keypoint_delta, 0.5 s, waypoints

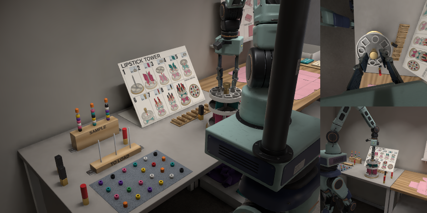R 258 454 1164, 1 100 -1, -89 2 46, 42. Base. Camera 1408, -1 43 90, 100 3 0

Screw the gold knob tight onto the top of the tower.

R500500500464501518535499481
